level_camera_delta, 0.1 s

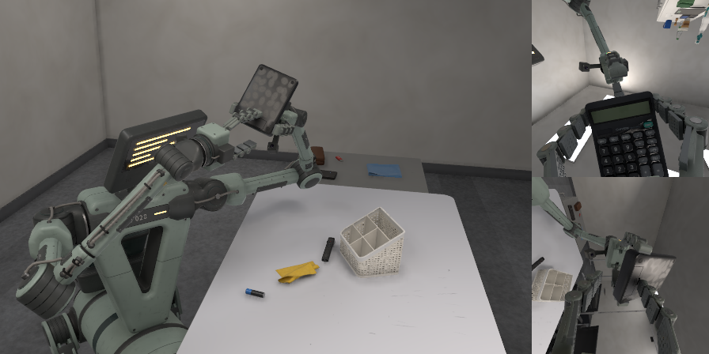R -25 360 1217, 59 -4 80, 16 -97 -17, 67. L -18 339 1231, -40 -21 -89, 85 28 -45, 103. Camera 789, 1 36 93, 100 -2 0

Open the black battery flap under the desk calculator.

R497507500499499501499 L500498499500500500491
